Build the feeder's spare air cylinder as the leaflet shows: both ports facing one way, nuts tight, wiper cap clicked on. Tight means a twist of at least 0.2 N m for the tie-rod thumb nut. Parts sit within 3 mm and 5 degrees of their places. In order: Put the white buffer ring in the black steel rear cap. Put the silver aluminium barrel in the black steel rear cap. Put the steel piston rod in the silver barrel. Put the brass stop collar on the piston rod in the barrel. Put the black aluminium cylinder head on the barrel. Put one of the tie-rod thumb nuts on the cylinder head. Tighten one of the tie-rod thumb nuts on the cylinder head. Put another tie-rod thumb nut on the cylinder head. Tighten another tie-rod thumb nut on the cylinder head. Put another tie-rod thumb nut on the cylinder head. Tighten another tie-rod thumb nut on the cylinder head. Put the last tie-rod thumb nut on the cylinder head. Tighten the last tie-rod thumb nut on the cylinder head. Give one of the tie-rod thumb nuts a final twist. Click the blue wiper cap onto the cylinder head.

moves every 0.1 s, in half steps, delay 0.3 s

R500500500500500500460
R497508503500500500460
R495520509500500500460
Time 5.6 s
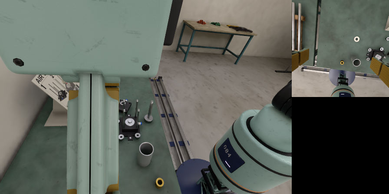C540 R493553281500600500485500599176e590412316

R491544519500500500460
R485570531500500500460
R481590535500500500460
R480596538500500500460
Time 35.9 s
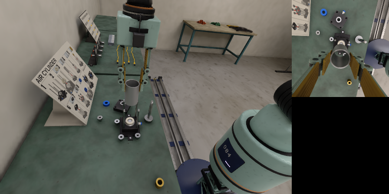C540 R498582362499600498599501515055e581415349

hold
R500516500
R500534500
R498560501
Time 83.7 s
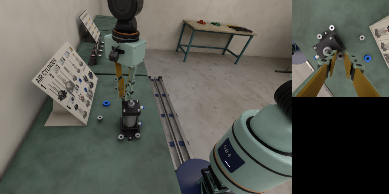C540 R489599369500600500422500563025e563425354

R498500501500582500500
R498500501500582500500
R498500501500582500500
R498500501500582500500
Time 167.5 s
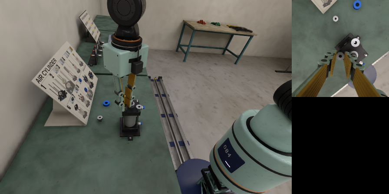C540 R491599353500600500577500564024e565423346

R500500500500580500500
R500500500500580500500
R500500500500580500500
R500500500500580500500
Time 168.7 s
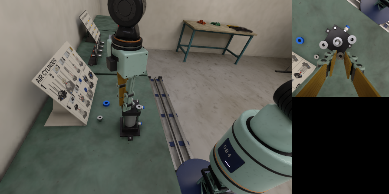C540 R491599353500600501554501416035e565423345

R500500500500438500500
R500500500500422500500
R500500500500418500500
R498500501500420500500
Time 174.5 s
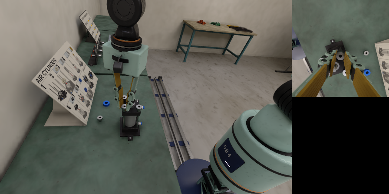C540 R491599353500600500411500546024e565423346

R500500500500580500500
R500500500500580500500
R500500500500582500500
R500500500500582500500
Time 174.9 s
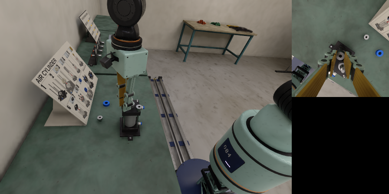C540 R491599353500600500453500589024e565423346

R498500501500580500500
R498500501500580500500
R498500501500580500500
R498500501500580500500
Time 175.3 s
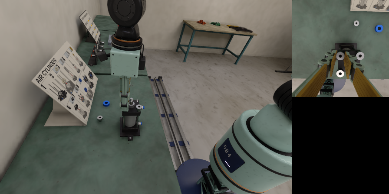C540 R491599353500600500513500599024e565423346

R498500501500580500500
R498500501500580500500
R500500500500580500500
R500500500500580500500
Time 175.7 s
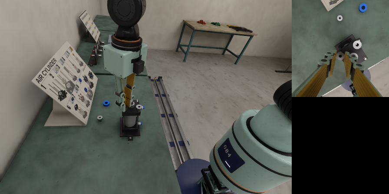C540 R491599353500600500567500574024e565423346

R498500501500580500500
R498500501500580500500
R500500500500580500500
R500500500500580500500
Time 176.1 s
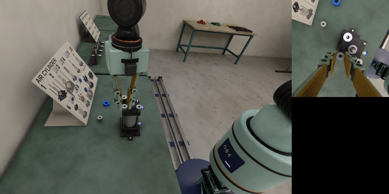C540 R491599353500600500598500522024e565423346

R500500500500580500500
R500500500500582500500
R500500500500582500500
R500500500500576500510
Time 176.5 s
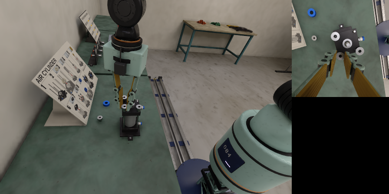C540 R491599353500600500593500462024e565423346

R501500502500548500507
R500500500500518500500
R500500500
R500500500500496500500
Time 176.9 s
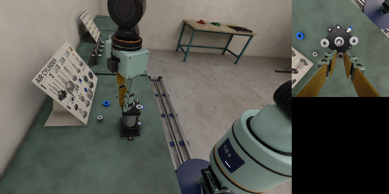C540 R491600353500600500557500418027e565423345

R500500500500468500500
R500500500500438500500
R500500500500422500500
R500500500500418500500
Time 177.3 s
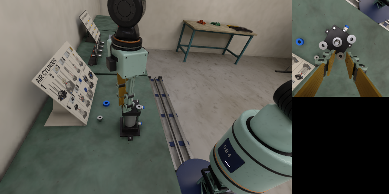C540 R491600353500600500557500418032e565423346

R500500500500418500500
R500500500500420500500
R500500500500420500500
R500500500500420500500
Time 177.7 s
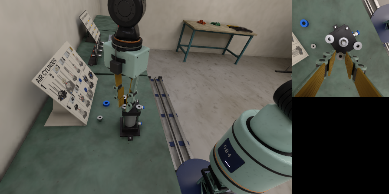C540 R491600353500600500593500463032e565423346

R500500500500420500500
R500500500500420500500
R500500500500420500500
R500500500500420500500
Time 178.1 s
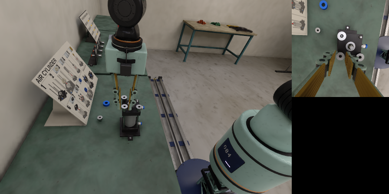C540 R491600353500600500595500530032e565423346

R500500500500420500500
R498500501500420500500
R498500501500420500500
R500500500500420500500
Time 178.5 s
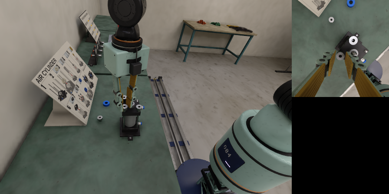C540 R491600353500600500567501575032e565423346

R502500499500420500500
R500500500502420499500
R500500500502420499500
R500500500500420500500
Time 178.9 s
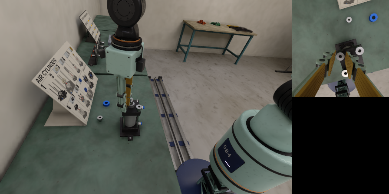C540 R491600353500600499512501599032e565423346

R500500500500420500500
R500500500500420500500
R500500500500420500500
R501500502500420500500
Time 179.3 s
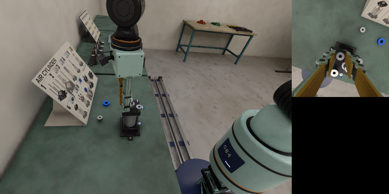C540 R491599354500600500453500588032e565423346

R500500500500420500500
R500500500500420500500
R500500500500420500500
R500500500500420500500
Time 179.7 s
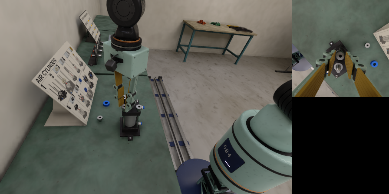C540 R491600354500600500408500538032e565423346

R500500500500420500500
R500500500500420500500
R500500500500420500500
R500500500500420500500
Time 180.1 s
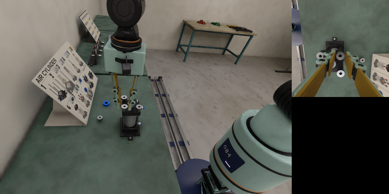C540 R491600354500600500401500486032e565423346

R500498500500420500500
R500500500500420500500
R500500500500422500484
R500500500500448500500
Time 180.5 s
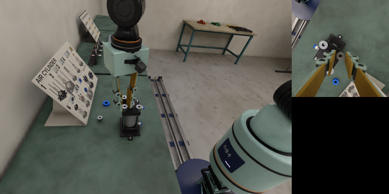C540 R491600354500600500427500432032e565423345

R500500500500480500500
R500500500500496500500
hold
hold
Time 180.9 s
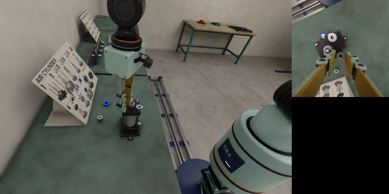C540 R491599353500600500465500406025e565423345

hold
hold
R500500500500534500500
R500500500500568500500
R500500500500582500500
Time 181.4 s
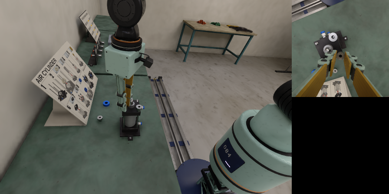C540 R491599353500600500466500406024e565423345

R500500500500580500500
R500500500500580500500
R500500500500580500500
R500500500500580500500
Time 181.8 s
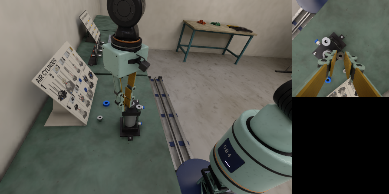C540 R491599353500600500421500438024e565423345

R500500500500580500500
R500500500500580500500
R500500500500580500500
R500500500500580500500
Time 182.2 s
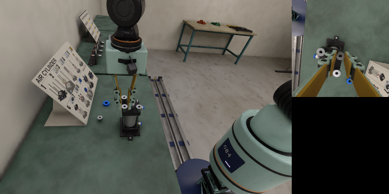C540 R491600353500600500400500494024e565423345

R500500500500582500500
R500500500500582500500
R500500500500580500500
R500500500500580500500
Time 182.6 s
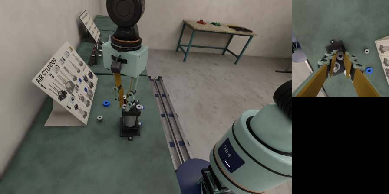C540 R491600353501600500415500553024e565423346

R500500500500580500500
R500500500500580500500
R500500500500580500500
R498500501500580500500
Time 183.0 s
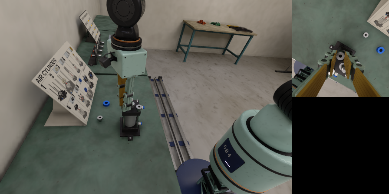C540 R491600353501600500461500592024e565423346

R498500501500580500500
R498500501500582500500
R498500501500580500500
R498500501500580500500
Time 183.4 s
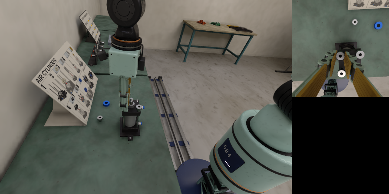C540 R491600353500600499520500598024e565423346

R498500501500580500500
R498500501500580500500
R498500501500580500500
R498500501500580500500
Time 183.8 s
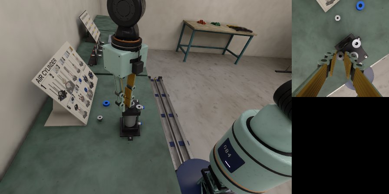C540 R491600353500600499573500569024e565423346

R498500501502580499500
R498500501502580499500
R500500500500580500500
R500500500498582501500
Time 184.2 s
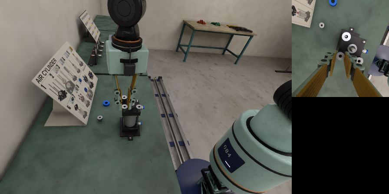C540 R491600353500600500599500515024e565423346

R500500500500582500500
R501500502502580499500
R501500502500580500500
R500500500498576501510
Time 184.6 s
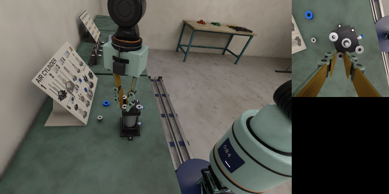C540 R491600353500600500589500455024e565423346

R500500500500550500507
hold
R501500502500502500500
R500500500500496500500
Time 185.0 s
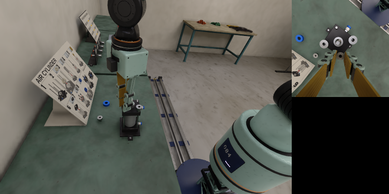C540 R491600353500600500554500416029e565423346

R500500500500468500500
R500500500500436500500
R500500500500422500500
R500500500500420500500
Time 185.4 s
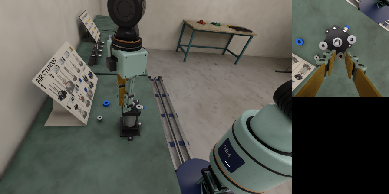C540 R491600353500600500562500421032e565423346

R500500500500420500500
R500500500500420500500
R500500500500418500500
R500500500500420500500
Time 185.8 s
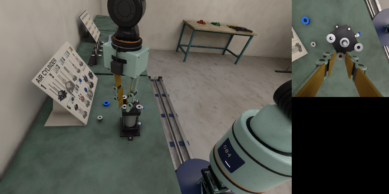C540 R491600354500600500595500470032e565423346

R500500500500420500500
R500500500500420500500
R500500500500420500500
R500500500500420500500
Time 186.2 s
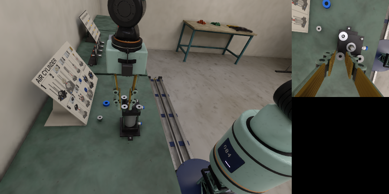C540 R491600353500600500595500530032e565423346

R500500500500420500500
R500500500500420500500
R500500500500420500500
R500500500500420500500
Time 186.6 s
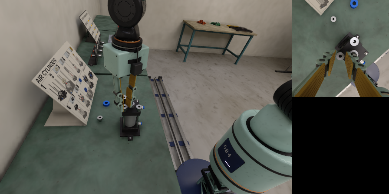C540 R491600353500600500561500579032e565423346

R500500500500420500500
R500500500500420500500
R500500500500420500500
R500500500500420500500
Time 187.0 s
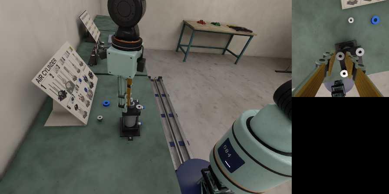C540 R491600353500600500504500600032e565423346

R500500500500420500500
R500500500500420500500
R500500500500420500500
R500500500500418500500
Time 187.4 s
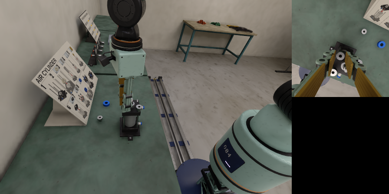C540 R491600353500600500446500584032e565423346

R500500500500420500500
R500500500500420500500
R500500500500420500500
R500500500500420500500
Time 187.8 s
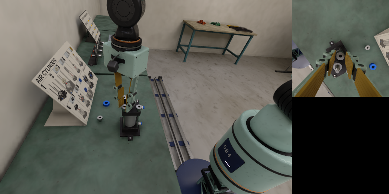C540 R491600353500600500408500538032e565423346

R500500500500420500500
R500500500500420500500
R500500500501420502500
R500500500501420502500
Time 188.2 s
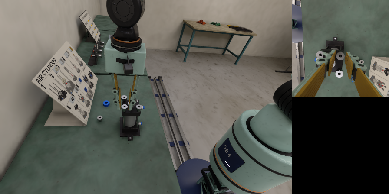C540 R491600353501600500402500478032e565423346

R500500500500420500500
R498500501500420500500
R500500500500422500484
R500500500500446500500
